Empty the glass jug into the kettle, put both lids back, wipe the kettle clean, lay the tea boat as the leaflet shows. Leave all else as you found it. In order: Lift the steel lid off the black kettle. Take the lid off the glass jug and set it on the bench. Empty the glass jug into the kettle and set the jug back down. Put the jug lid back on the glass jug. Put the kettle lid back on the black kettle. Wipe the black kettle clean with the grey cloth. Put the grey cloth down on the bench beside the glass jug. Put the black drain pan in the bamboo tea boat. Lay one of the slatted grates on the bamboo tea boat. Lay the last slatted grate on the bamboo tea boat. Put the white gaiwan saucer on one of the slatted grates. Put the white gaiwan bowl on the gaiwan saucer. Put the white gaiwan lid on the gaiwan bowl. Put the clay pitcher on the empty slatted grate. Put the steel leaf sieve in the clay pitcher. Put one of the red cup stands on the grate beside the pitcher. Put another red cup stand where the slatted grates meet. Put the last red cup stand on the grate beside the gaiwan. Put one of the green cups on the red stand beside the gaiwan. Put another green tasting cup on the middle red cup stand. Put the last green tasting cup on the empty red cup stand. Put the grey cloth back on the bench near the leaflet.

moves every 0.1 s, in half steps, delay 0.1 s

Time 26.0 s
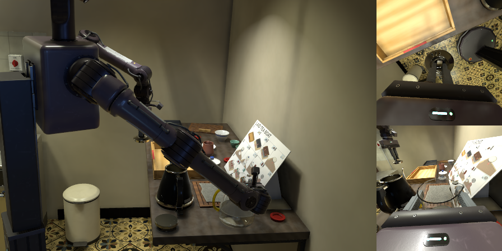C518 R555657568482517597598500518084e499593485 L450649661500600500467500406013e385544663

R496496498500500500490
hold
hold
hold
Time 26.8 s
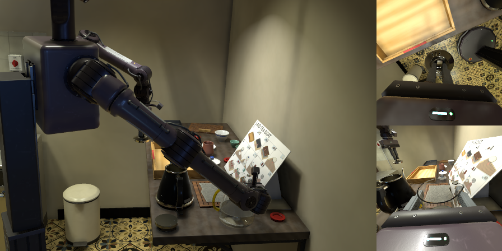C518 R555657568482517597598500518084e499593485 L450649661500600500467500406013e385544663

R495494497
R496494495
hold
hold
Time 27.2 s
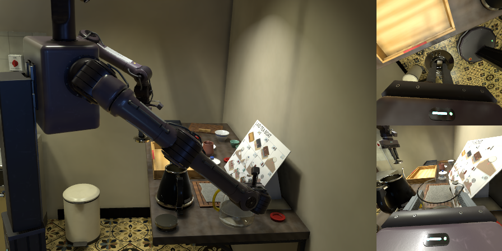C518 R555657568482517597598500518084e499593484 L450650661499600500467500406013e385544663

R496484495
R495470497
R490440498
R478416498500498497500
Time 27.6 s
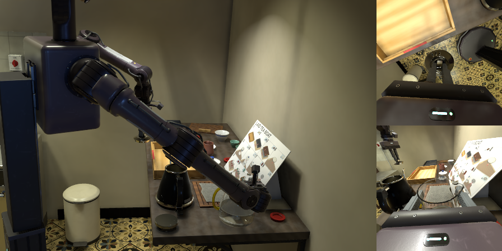C518 R555654567482517597598501518084e499591481 L450650661499600500467500406013e384544663

R459408494e506442424
R444414494502496499500
R435420496
R435424499503494500500
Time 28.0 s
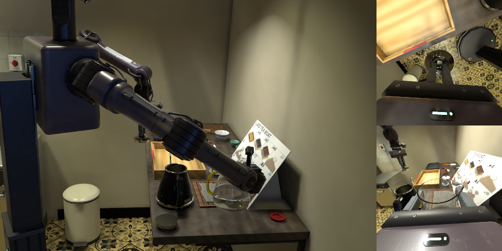C518 R546637566481518596598500519084e500578464 L450649661499600500467500406013e384544663

R433428500501494502500
R430432502501496504500
R424436504498496514500
R420440505498494522500
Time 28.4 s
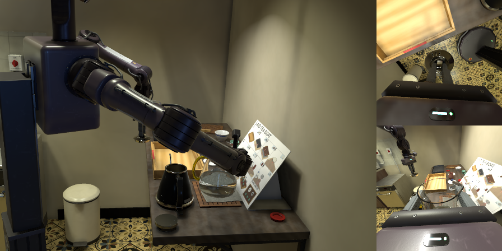C518 R532623566478518596598503522084e496568452 L450649661499600500467500406013e384544663

R418450509496494527500
R419460514494494528500
R419470517494496531500
R421482520494496531500
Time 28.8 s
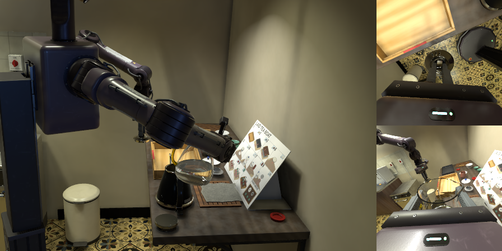C518 R515614569471517594594525525084e492564446 L450649661500600500467500406013e385544663

R422494524492494532500
R423504526492494532500
R423516529489496532500
R424528530489496532500
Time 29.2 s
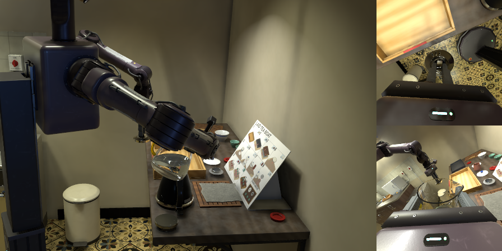C518 R499615574464515592585547526084e492565446 L450649661499600500467500406013e385544663

R429536534489496532500
R432544534489496532500
R438548534490496529500
R442552534490498529500
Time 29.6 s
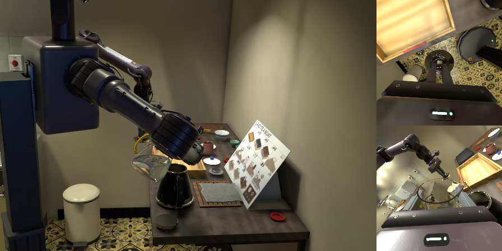C518 R484624583458513590572565524084e495573452 L450649661500600500467500406013e385544663

R446554535491500528500
R449554533490500526500e506548552
R467532519
R488506504496498508500
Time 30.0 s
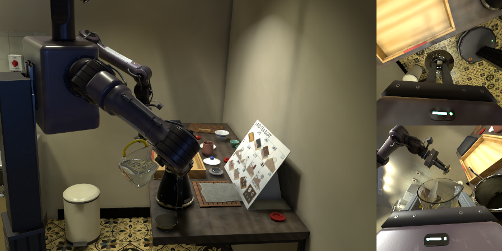C518 R473637591456511589560577520084e496584462 L450649661500600500467500406013e385544663

hold
R498494494499500508500
hold
R497494497498500507500
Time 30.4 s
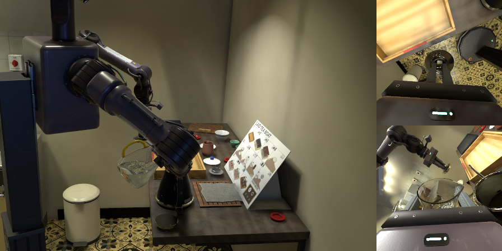C518 R473637591456511589560578520084e497585464 L450650661500600500467500406013e385544663

R499494498498500507500
R499494498498500507500
hold
R497494497499500508500
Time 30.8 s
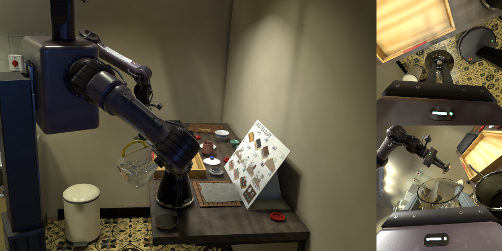C518 R473637591456511589559578520084e497585464 L450650661500600500467500406013e385544663

hold
hold
hold
hold
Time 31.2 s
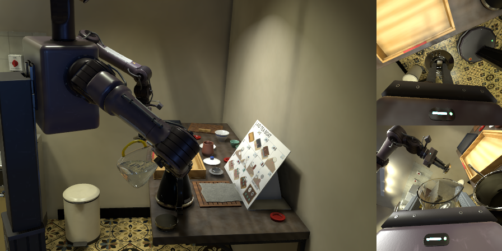C518 R473637591456511589558579520084e496585464 L450650661500600500467500406013e385544663

R507492502495500517500
R517490505491500528500
R518490503490500529500
R515492503490500529500
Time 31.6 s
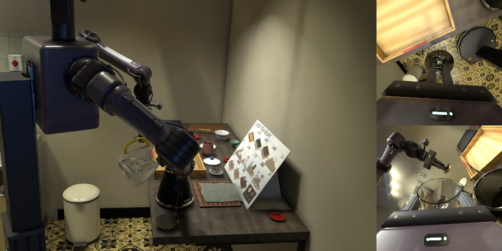C518 R476637592454509588549585517084e497586465 L450650661500600500467500406013e385544663

R510494502490502529500
R506492501491502528500
R502492499493500523500
R500494500495500519500
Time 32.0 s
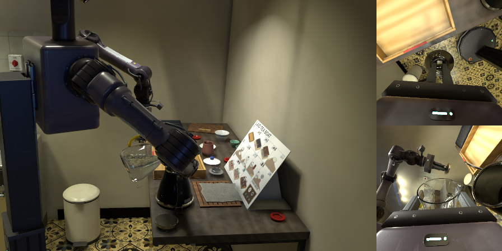C518 R478636592453506588534593511084e496587465 L450650661500600500467500406013e385544663

R500494500495500517500
R502494499495500517500
R502494499495500517500
R502496499494500518500
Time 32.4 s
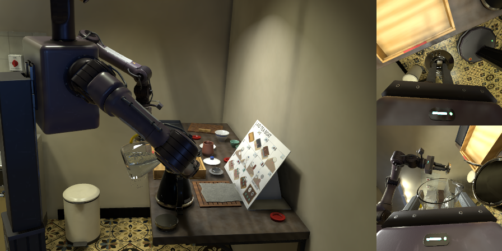C518 R479636593453504588526596509084e496588466 L450650661500600500467500406013e385544663

R502494499494500515500
R502494499494500515500
R500494500495500517500
R500494500495500517500
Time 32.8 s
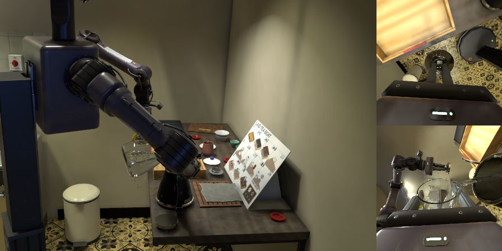C518 R480636593452504588519598506084e496589466 L450650661500600500467500406013e385544663

R502494499495502517500
R502496499494500518500
R502496499494500518500
R503494500495500517500
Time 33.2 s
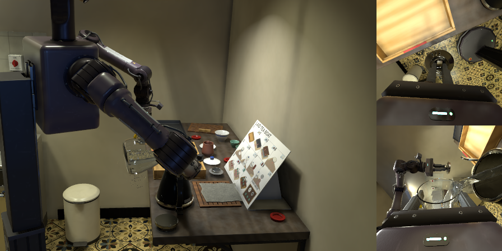C518 R480637593452502588510599503084e495590467 L450650661500600500467500406013e385544663

R502496499495500517500
R502494499495500517500
R502494499495500517500
R502496499494500515500
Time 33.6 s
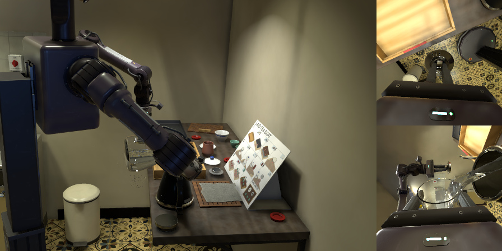C518 R481636594452500588502600501084e495591467 L450650661500600500467500406013e385544663

R503496500494500515500
R503494500495500517500
R502492499495502517500
R502494499494502515500
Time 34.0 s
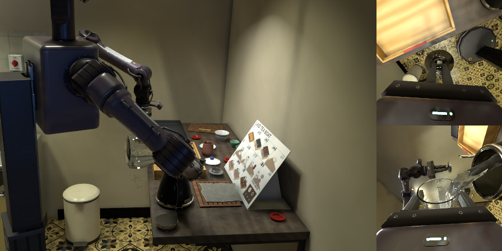C518 R482636594452499588493600498084e495592468 L450650661500600500467500406013e385544663

R503494500496500514500
R503494500497498515500
R503494500495500517500
R503494500494502515500
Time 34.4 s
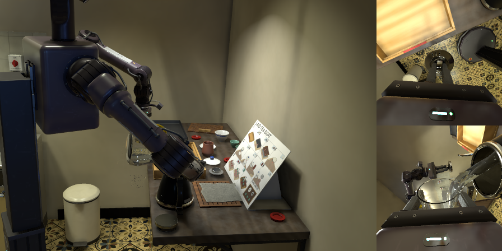C518 R483636594452497588485599496084e494593468 L450650661500600500467500406013e385544663

R502494499496500514500
R502494499496500514500
R504494499494500515500
R504496499494500518500
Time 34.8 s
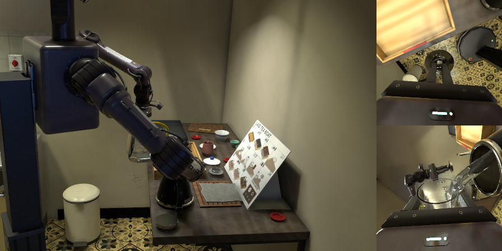C518 R484636595453496588477597492084e493594468 L450650661500600500467500406013e385544663

R506496501494500518500
R504496502494500518500
R504496502494500518500
R504496499495500517500
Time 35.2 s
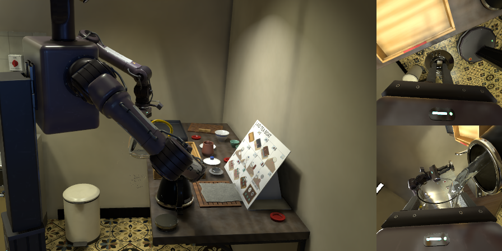C518 R486635595453494588466593488084e493595469 L450650661500600500467500406013e385544663

R506496501495500517500
R506496501495500517500
R504496499495500517500
R504496499494500515500
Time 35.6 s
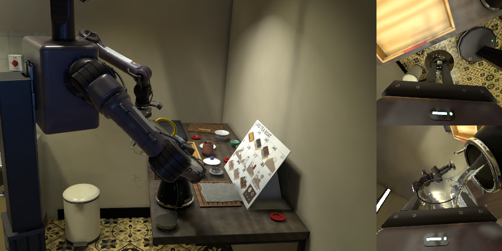C518 R487635596454491588456588485084e492596470 L450650661500600500467500406013e385544663

R503498500496500511500
hold
hold
hold
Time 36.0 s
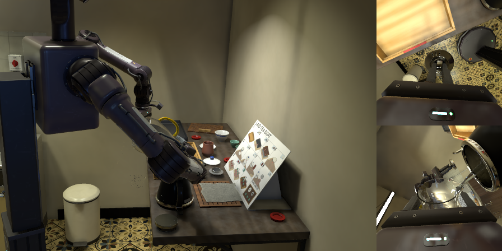C518 R488635596454491588451586484084e491597470 L450650661500600500467500406013e385544663

R497496497
hold
hold
hold
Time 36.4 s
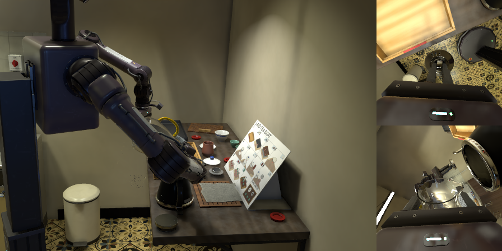C518 R488635596454491588451586484084e491597470 L450650661500600500467500406013e385544663

hold
hold
hold
hold
